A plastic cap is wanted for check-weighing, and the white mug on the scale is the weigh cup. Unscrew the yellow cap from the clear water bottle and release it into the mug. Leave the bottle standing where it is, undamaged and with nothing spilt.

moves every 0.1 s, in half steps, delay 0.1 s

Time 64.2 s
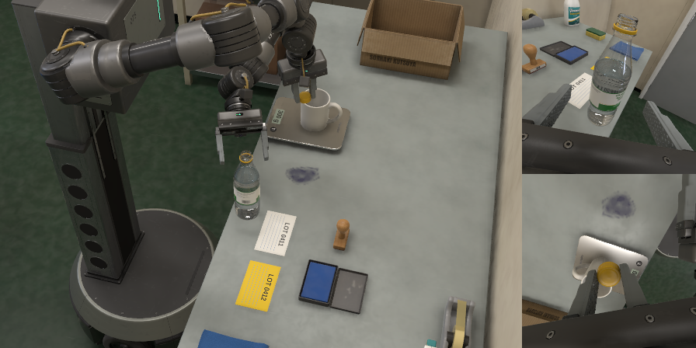C548 R535805592511599509403513481030e492716538 L494823555510533406401500490098e526788672

R538534604504538495500 L495488537
R532548587504538495500 L497494518
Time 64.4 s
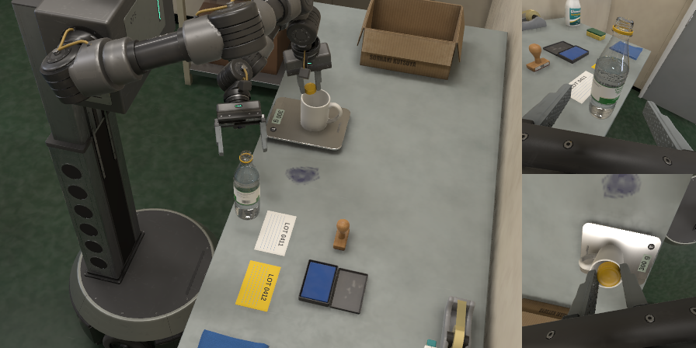C548 R539808602513599509401514495030e494721549 L493822559510533406401500490098e526788676

R523560566507536496500
R515560538507530496500
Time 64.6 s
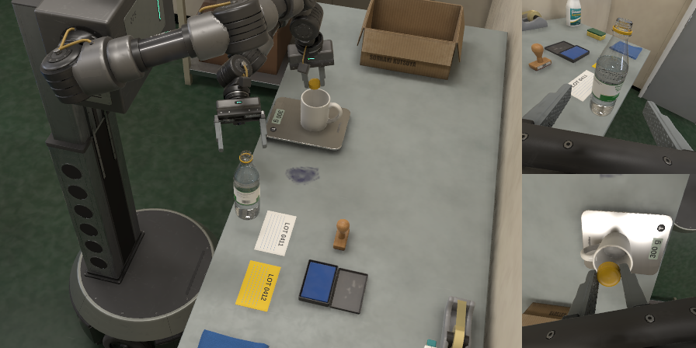C548 R542813610516598508401515507030e495727556 L493821560510532406401500490098e526788677

R509548518505524497500
R503528505
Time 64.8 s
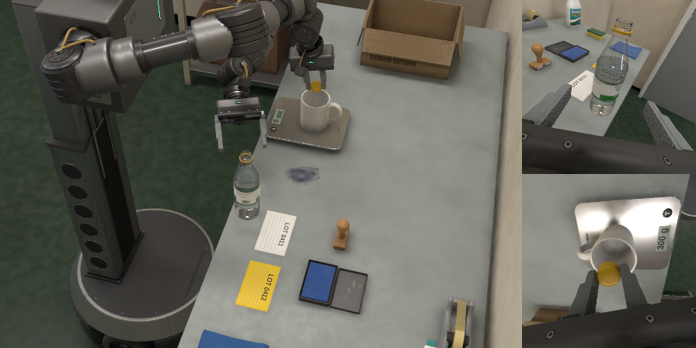C548 R543819612517598509403516516030e496731558 L494821560510533406401500490098e526788677

hold
hold
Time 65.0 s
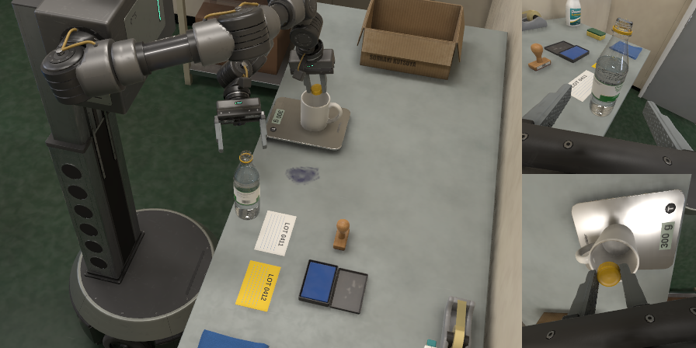C548 R543820612518598509403516518030e496732559 L493821560510533406401500490098e526788677

hold
hold
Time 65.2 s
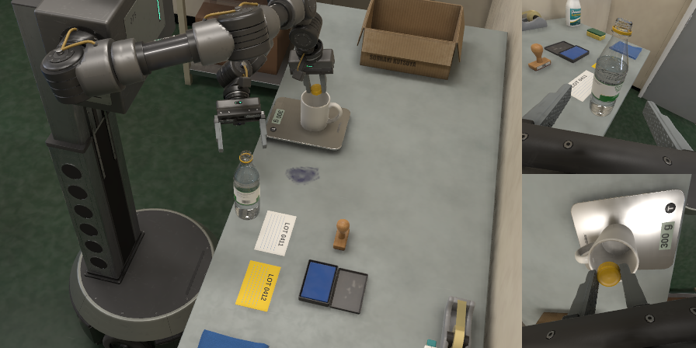C548 R543820612518598509403516518030e496732559 L493821560510532406401500490098e526788677

hold
hold
hold
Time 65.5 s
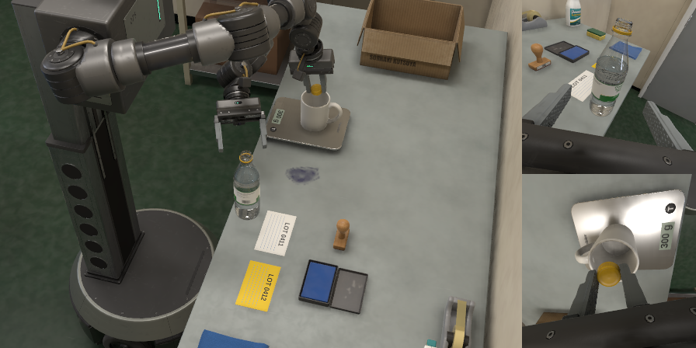C548 R543820612518598509403516518030e496732559 L493821560510532406401500490098e526788677

hold
R499516503
R499532506
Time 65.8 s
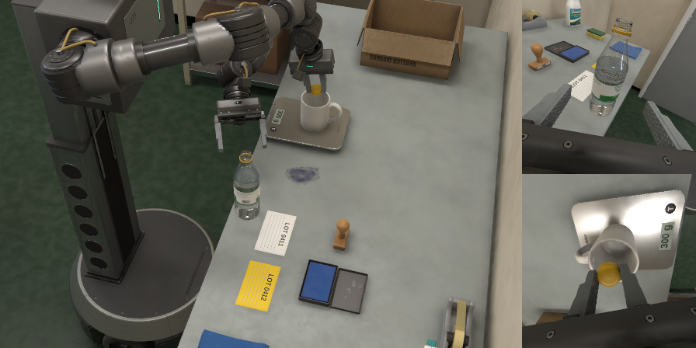C548 R543820612518598509403516518030e496732559 L493821560510532406401500490098e526788677

R499546506 L500502500
R500546504
